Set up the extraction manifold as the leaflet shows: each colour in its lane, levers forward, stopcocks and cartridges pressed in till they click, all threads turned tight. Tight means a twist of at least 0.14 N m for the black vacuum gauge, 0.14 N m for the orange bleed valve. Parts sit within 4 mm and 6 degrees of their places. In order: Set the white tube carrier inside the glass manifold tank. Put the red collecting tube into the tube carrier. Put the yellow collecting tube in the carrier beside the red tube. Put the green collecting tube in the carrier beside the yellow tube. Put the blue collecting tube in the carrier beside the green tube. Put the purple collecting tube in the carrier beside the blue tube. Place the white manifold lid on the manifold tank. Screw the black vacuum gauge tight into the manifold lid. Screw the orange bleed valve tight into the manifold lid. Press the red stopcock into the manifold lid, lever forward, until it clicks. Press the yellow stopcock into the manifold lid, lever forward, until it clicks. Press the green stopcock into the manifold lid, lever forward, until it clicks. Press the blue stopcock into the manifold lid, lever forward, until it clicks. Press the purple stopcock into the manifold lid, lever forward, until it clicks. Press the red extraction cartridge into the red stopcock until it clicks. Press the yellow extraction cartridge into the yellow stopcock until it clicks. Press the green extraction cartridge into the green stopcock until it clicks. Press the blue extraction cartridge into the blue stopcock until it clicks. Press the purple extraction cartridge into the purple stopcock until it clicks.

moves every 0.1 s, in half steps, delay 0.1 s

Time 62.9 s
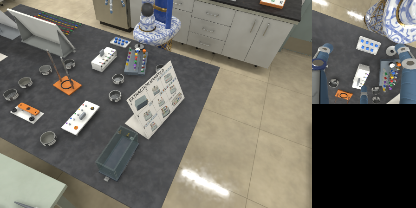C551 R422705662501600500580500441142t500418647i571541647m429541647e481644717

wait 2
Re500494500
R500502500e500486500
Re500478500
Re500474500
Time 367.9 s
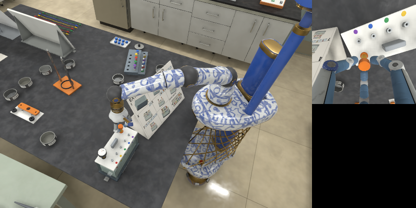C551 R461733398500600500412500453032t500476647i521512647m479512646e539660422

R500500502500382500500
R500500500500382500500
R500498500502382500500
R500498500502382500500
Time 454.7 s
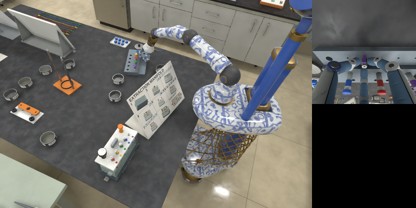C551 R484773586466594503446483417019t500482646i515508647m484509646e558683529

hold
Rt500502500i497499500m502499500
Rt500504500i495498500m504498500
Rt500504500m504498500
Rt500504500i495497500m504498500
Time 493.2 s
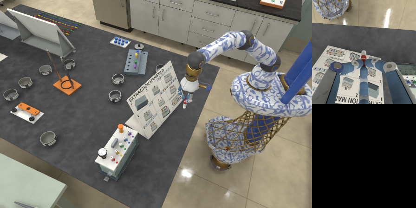C551 R541706422500600500422500438007t500490644i510505644m489506644e607647470

B546541498
B546541498
B546541498
B546541498
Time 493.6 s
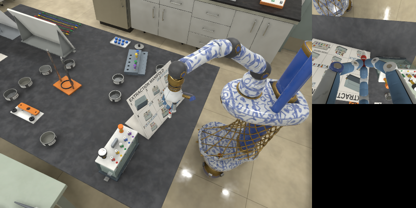C551 R520706406500600500421500438007t500490644i510505644m489506644e586647453

B545540498
B544539498
B542538498
B541537498
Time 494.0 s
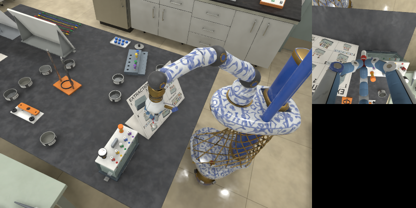C551 R500706390501600500421500439007t500490644i510505644m489506644e567647437

B540536498
B539534498
B537532498
B534531498
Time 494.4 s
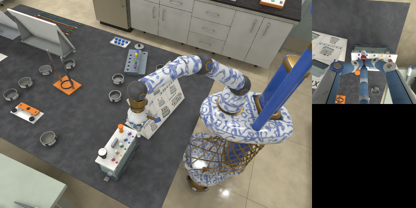C551 R482706377501600500421500439007t500490644i510505644m489506644e549647424

B532529499
B530527499
B527524499
B524521499
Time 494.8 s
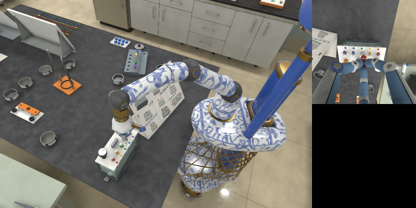C551 R468707366501600500421500439007t500490644i510505644m489506644e536647413

B521519499
B518517499
B516514499
B513511499
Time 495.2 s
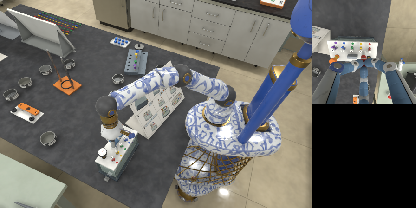C551 R460706360500600500420500440007t500490644i510505644m489506644e527647406

B509508500
B505505500
B503503500
hold
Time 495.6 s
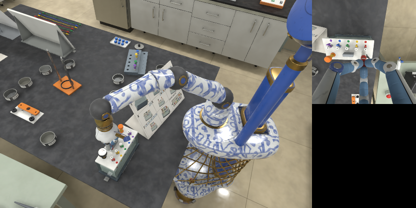C551 R457706358500600500420500440007t500490644i510505644m489506644e524647404

hold
hold
R492512502500504500500
R482526502500510500500
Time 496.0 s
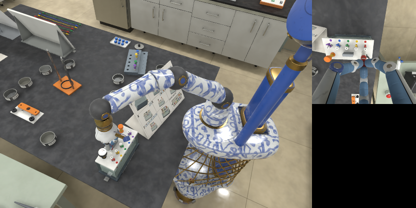C551 R456707358500600500420500441007t500490644i510505644m489506644e524648403

R484534501
R494534499
R498522500
R500508500500502500500
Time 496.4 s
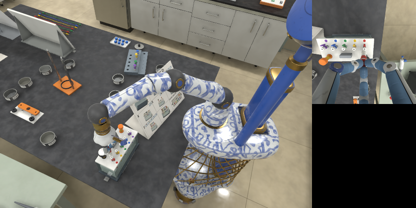C551 R454714358501600500418500443007t500490644i510505644m489506644e522651403

hold
hold
R503502495501500504500
R507504492
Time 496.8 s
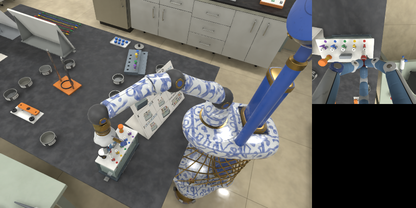C551 R454714357500600500417500444007t500490644i510505644m489506644e522650403

R507506494502500502500
R504510497
R502516498
R502518500
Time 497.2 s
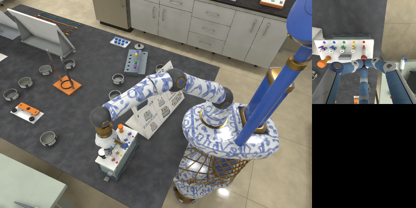C551 R455716357499600501417500444007t500490644i510505644m489506644e523650403

R500524500
R498526498500500500500
R498522498
hold
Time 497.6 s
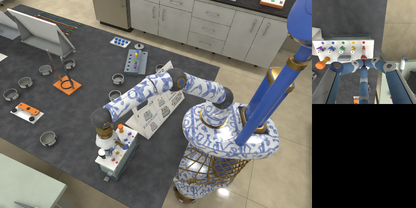C551 R456717357498600501417499444007t500490644i510505644m488506644e523649403

hold
R498510500
R498504500
R500500500t500506496i489494493m512494493
Rt500497500i499501499m502500499
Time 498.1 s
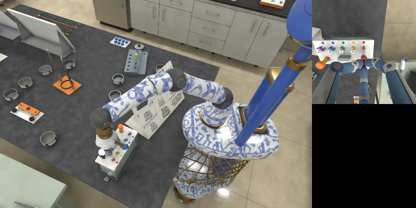C551 R455717357499600501417500444007t500489644i510505644m489506644e523650403

R500498500t500491502i507505502m495504502
R500496500t500490503i509506503m493505503
R500490500
R500480500t500496501i505503501m496502501
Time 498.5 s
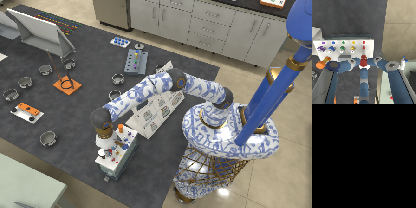C551 R455716357499600501417500444024t500480646i517510646m483510647e523649403

R500470500498496498500m498501500
R500466500497494496500i501501500
R500478500
R500492500500498498500
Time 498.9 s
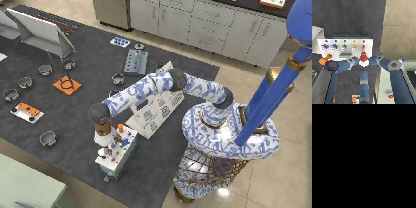C551 R455710356500600500419500442028t500478647i519511647m481511647e523650402

hold
hold
hold
B499499500
B496496500
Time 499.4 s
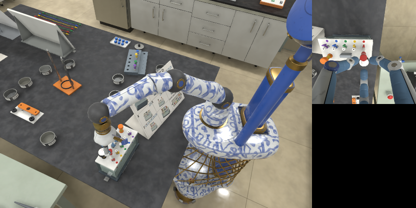C551 R455710356501600500419500441028t500478647i519511647m481511647e523650402

B492493500
B488490500
B485487500
B483484500
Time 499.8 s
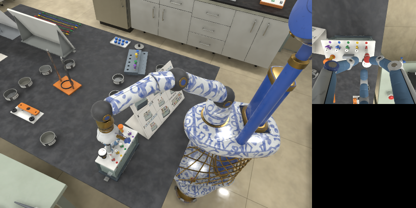C551 R459710360501600500419500441028t500478647i519511647m481511647e528650406

B480481499
B476478499
B473476500
B471474500
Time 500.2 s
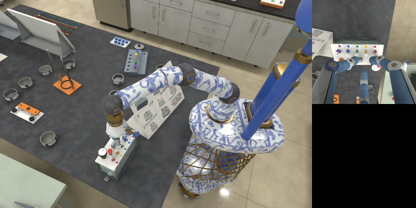C551 R469710368501600500419500442028t500478647i519511647m481511647e538650415

B468471499
B466469499
B464467500
B462465500
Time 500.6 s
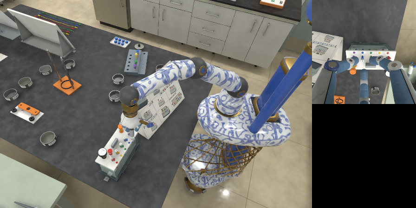C551 R484710380501600500419500442028t500478647i519511647m481511647e553650427

B460463499
B458462499
B457461500
B456460500
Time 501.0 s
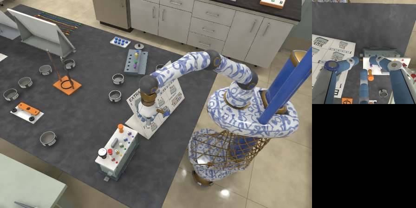C551 R502710396501600500419500442028t500478647i519511647m481511647e572650443

B455459499
B454459499
B454459499
B454459499
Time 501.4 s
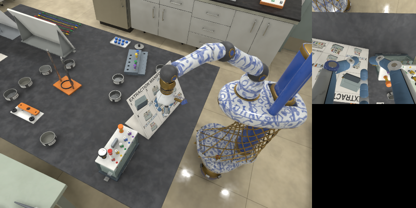C551 R522710412501600500419500442028t500478647i519511647m481511647e593650460

B454458500
B454458500
B455459499
B456460499
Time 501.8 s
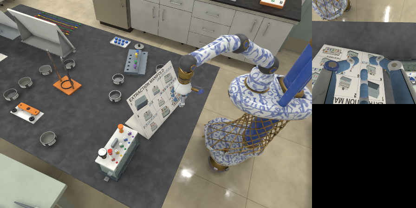C551 R543710429501600500418500442028t500478647i519511647m481511647e613650477

B457461499
B458462499
B460464500
B462465500
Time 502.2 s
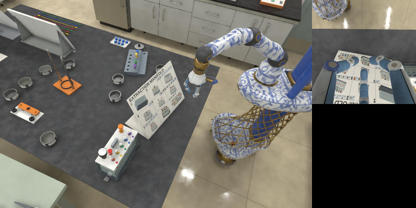C551 R562710445501600500418500442028t500478647i519511647m481511647e632650492

B464467499
B465469499
B468471500
B471473500
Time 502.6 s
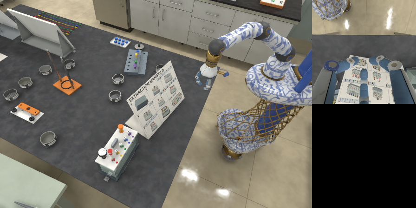C551 R578710458501600500418500442028t500478647i519511647m481511647e648650505

B473476500
B476478500
B479481500
B482484499
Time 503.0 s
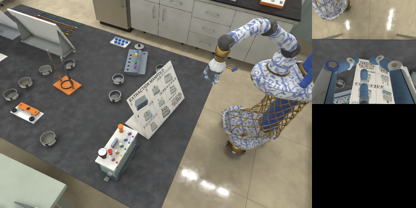C551 R590710468500600500418500442028t500478647i519511647m481511647e659650514

B485487499
B489490500
B492493500
B495495500
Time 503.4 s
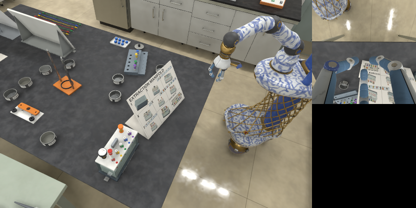C551 R596710473501600500418500443028t500478647i519511647m481511647e665650518

hold
B501495500
B504488500
B506480501
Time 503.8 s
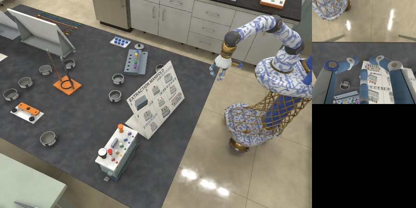C551 R597710475501600500418500442028t500478647i519511647m481511647e665650521

B508473502
B511465502
B513458502
R499500504 B514453502
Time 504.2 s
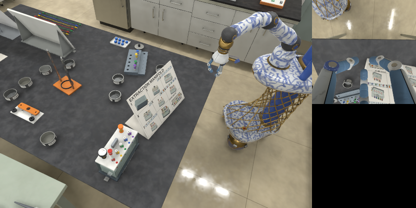C551 R594710487501600500418500442028t500478647i519511647m481511647e661650535

B515447502
B517442503
B518438503
B519435503
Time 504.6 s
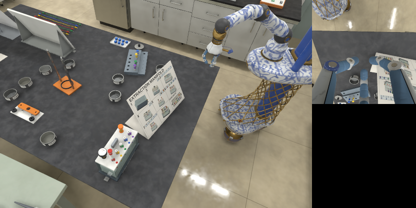C551 R589710510501600500419500441028t500478647i519511647m481511647e656650559

B520433503
B520431503
B520431503
B520431504
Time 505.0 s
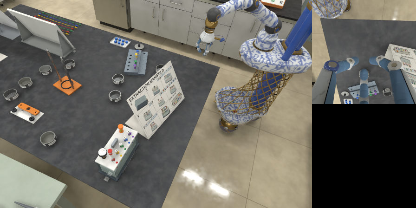C551 R583710538501600500419500441028t500478647i519511647m481511647e649650588

B520433504
B519435503
B518438502
B517442503
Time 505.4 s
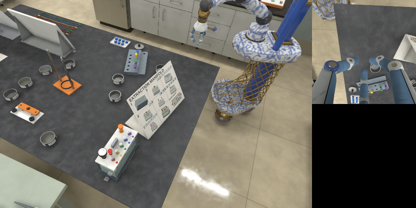C551 R576710566501600500420500440028t500478647i519511647m481511647e642650616

B516447503
B514452502
B512459502
B510466502
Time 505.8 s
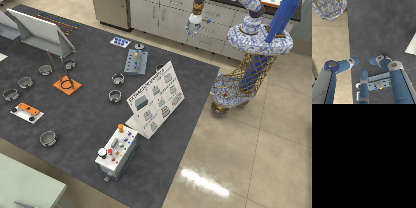C551 R571710587501600500420500439028t500478647i519511647m481511647e637650636

B508472501
B506479501
B504488500
hold
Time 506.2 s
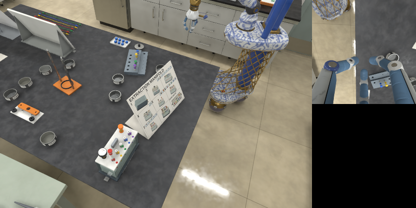C551 R568710598501600499421500439028t500478647i519511647m481511647e634650646

B503499501
B506498502
B510497503
B514497504
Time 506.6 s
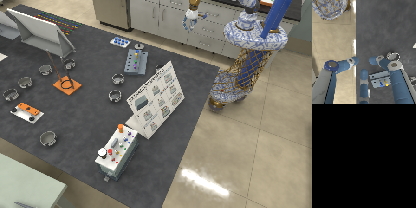C551 R567710598501600500421500439028t500478647i519511647m481511647e632650646

B519496506
B523495507
B526494508
B530494508
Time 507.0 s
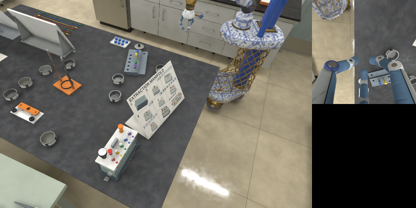C551 R559710598501600500422500437028t500478647i519511647m481511647e623650647

B533493509
B536492510
B538491511
B540491512
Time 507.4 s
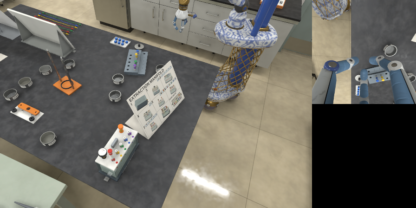C551 R547710597501600500424500435028t500478647i519511647m481511647e608650648

B542490512
B544490513
B545490513
B545490513
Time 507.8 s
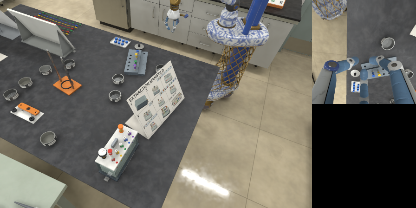C551 R531710595501600500426500432028t500478647i519511647m481511647e591650648

B544490513
B544490513
B544490512
B543490512
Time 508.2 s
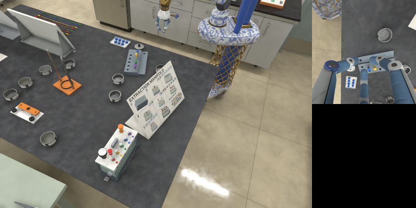C551 R515710592501600500429500430028t500478647i519511647m481511647e573650648

B541491512
B538491511
B536492510
B534492510
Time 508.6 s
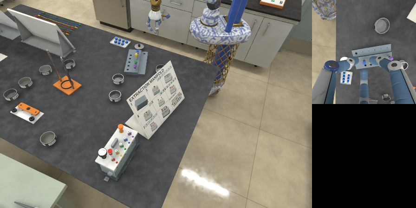C551 R501710590501600500431500427028t500478647i519511647m481511647e557650647

B530493509
B527494508
B523495507
B520495506
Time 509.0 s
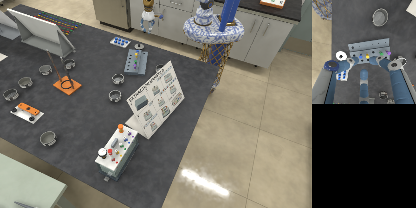C551 R490710587501600500433500425028t500478647i519511647m481511647e545650646

B516496504
B511497503
B507498502
hold
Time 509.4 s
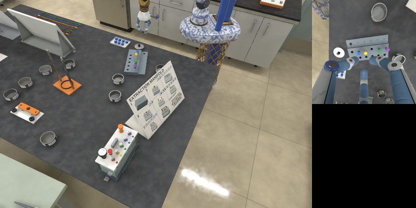C551 R485710586501600500434500425028t500478647i519511647m481511647e540650646

hold
hold
hold
hold
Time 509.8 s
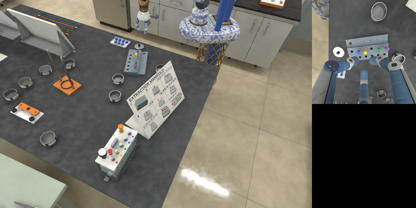C551 R485710586501600500434500425028t500478647i519511647m481511647e540650646

R492518502500498500500
R484540501500496500500
R474568501500494500500
R465586501500492500500
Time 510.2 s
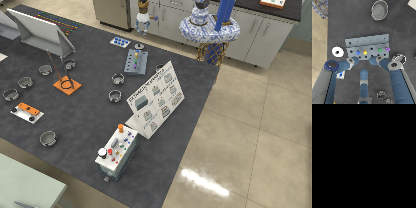C551 R482716586501600500436500423028t500478647i519511647m481511647e538654646

R464594502500490500500
R462594502500490500500
R464594502500492502500
R467592501498492502500
